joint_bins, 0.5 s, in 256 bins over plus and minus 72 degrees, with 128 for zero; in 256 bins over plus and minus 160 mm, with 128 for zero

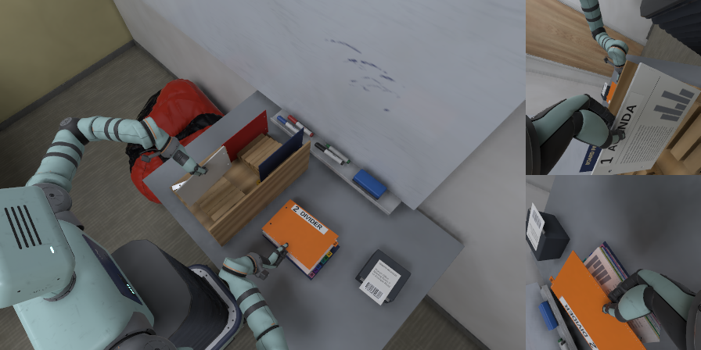R joints 42 49 -73 118 25 -101 -72, 481 -193 840, 100 2 -3, -2 -30 -96, 0, tips 13 35 104, 17 44 105, 3 41 105. L joints 46 65 -33 126 100 -68 -17, 438 140 997, 41 -6 -91, 1 100 -7, 0, tips 13 -32 104, 17 -44 104, 4 -44 104. Torso joints 253. Base. Camera 308 -381 1872, 26 37 -89, 73 -68 -8

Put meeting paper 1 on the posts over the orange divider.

128 127 127 126 126 128 128 0 128 128 128 128 128 128 128 128 128 158 135 130 125 156 109 144 0 128 128 128 128 128 128 128 128 128 127 128 128 128
